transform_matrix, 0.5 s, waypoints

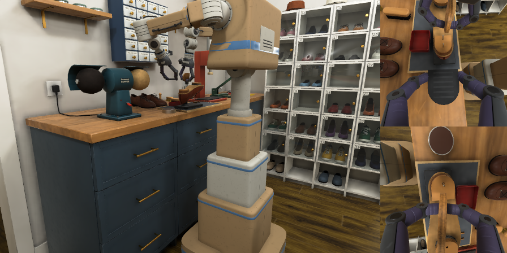R 424 -86 1081, 16 2 -99, 99 -6 15, 2, tips 0 -11 128, 0 8 129. L 430 42 1108, 0 -57 -82, -100 -1 0, 47, tips 0 31 146, 0 -32 146. Base. Camera -510 1153 1135, 57 -79 -22, -81 -59 0
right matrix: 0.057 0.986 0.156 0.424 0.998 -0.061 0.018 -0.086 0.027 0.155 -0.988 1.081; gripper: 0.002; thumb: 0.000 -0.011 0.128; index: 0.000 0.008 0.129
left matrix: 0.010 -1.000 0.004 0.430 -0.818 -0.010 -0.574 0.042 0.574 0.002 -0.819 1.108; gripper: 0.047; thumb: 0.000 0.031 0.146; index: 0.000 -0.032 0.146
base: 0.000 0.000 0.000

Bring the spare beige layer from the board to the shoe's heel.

right matrix: 0.057 0.986 0.154 0.423 0.998 -0.061 0.017 -0.085 0.026 0.153 -0.988 1.070; gripper: 0.000; thumb: 0.000 -0.003 0.123; index: 0.000 -0.003 0.123
left matrix: 0.009 -1.000 0.005 0.430 -0.818 -0.010 -0.575 0.042 0.575 0.001 -0.818 1.108; gripper: 0.032; thumb: 0.000 0.001 0.135; index: 0.000 0.013 0.125
